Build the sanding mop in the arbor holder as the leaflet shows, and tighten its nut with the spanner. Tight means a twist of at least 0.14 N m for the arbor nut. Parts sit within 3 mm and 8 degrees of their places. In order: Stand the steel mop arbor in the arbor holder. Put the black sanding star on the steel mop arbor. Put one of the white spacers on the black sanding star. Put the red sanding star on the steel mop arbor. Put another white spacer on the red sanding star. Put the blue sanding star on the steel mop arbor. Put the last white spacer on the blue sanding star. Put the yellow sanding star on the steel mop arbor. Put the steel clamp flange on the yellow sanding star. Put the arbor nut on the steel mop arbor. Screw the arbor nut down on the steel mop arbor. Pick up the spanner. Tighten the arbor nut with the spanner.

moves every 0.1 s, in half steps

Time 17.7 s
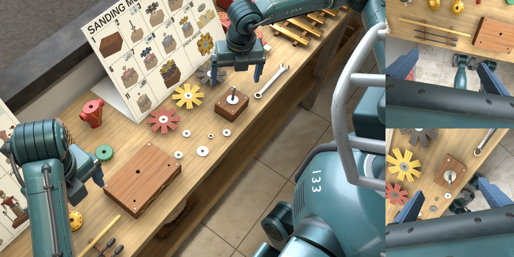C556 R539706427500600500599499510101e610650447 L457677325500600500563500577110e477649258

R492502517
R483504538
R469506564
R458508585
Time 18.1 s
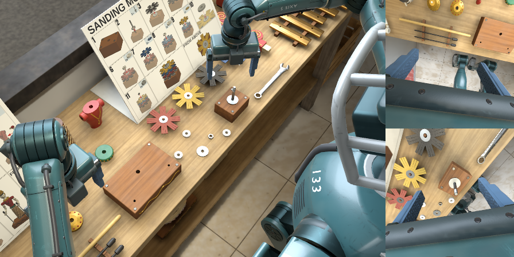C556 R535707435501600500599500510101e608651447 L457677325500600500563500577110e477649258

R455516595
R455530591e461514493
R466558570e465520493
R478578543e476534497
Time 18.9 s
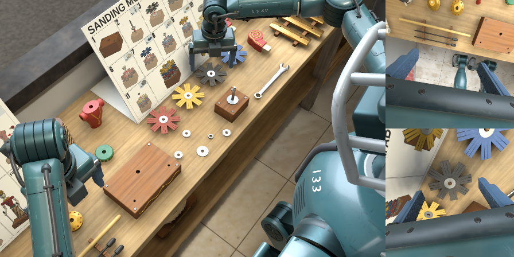C556 R525725456501600500599499510101e598660446 L457677325500600500563500577110e477649258

R500504502500502502500
R500500500
R500500498500500500500
hold
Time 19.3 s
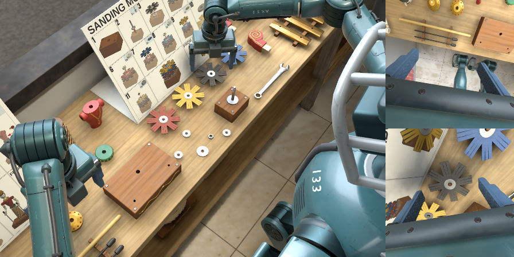C556 R525726456500600500600500509101e598660446 L457677325500600500563500577110e477649258

R500502500
R500516500
R500530498
R500534498
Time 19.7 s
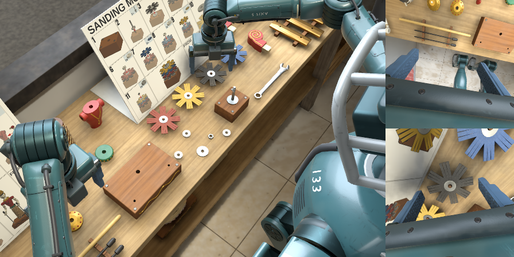C556 R525729456500600500600500509101e598661446 L457677325500600500563500577110e477649258

R500530500
R500518500
R500506500
hold
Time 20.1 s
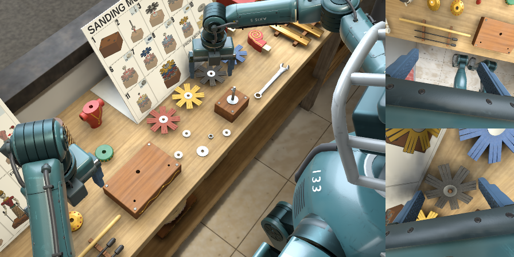C556 R525733456500600500600500509101e597663446 L457677325500600500563500577110e477649258

R500500500500500500484
hold
hold
hold
R500498500
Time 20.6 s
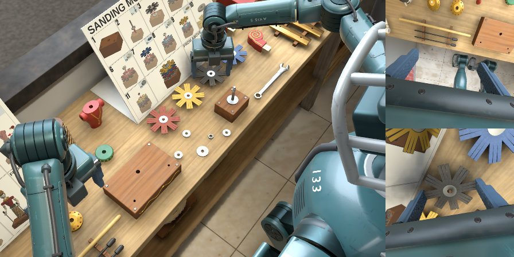C556 R525733456500600500600500509091e597663446 L457677325500600500563500577110e477649258

R500482500500500500492
R500460500
R500430500
R503410496
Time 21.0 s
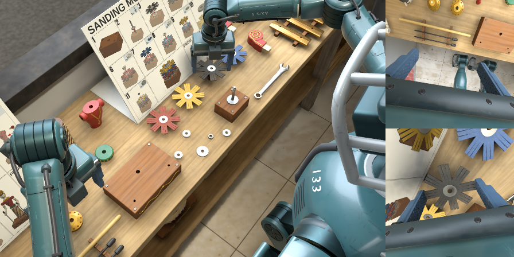C556 R525725456500600500600500509090e598660446 L457677325500600500563500577110e477649258

R511406475
R525420451500498500500
R536452426500496500500
R543482409e538480505
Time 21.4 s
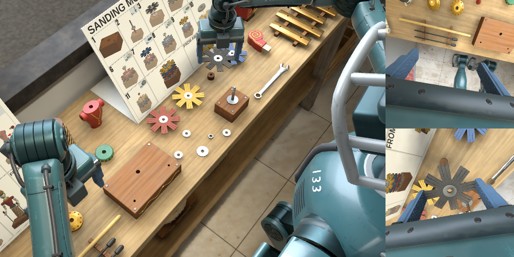C556 R530709446499600500599501511090e605652447 L457677325500600500563500577110e477649258

R545498407498496498500
R542502415
R529508439498498500500
R517516464
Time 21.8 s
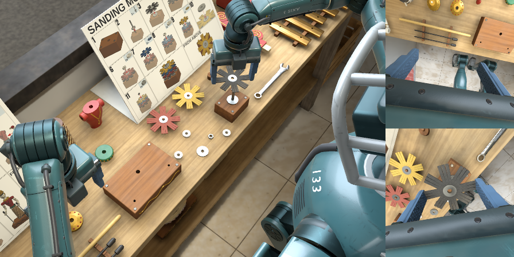C556 R538709429500600500599500513090e610651447 L457677325500600500563500577110e477649258

R508514483
R503508492
hold
hold
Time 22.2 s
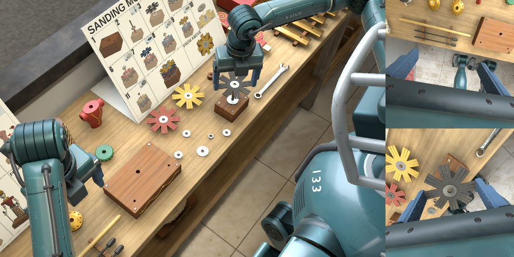C556 R539711427500600500599500513090e610651447 L457677325500600500563500577110e477649258

hold
R500502500
R500506500
R500510500
R500510500
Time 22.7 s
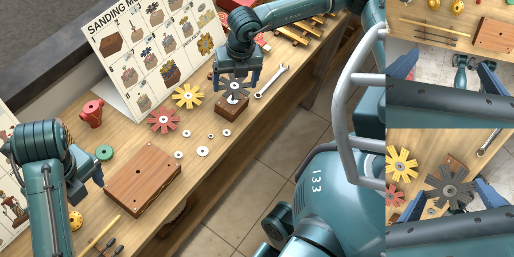C556 R539712427500600500599500513090e610652448 L457677325500600500563500577110e477649258

R500510500
R500510500
R500508500
hold
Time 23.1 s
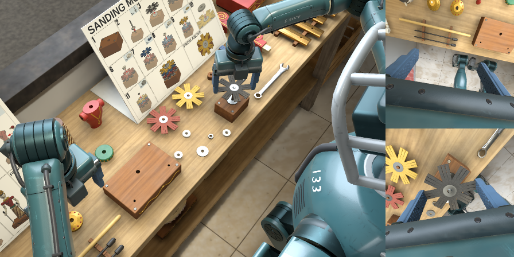C556 R539714427500600500599500513090e610653448 L457677325500600500563500577110e477649258

hold
hold
R500514500
R500528500
R502540500
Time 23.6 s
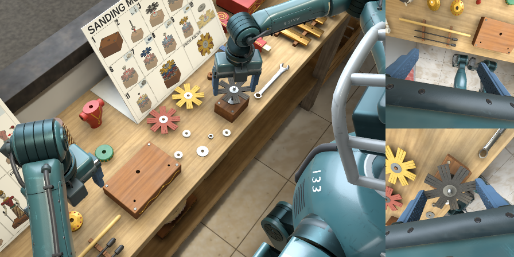C556 R539717427500600500599500513090e610654448 L457677325500600500563500577110e477649258

R500544500
R500540498
R500530500500500500514
R500516500500500500509
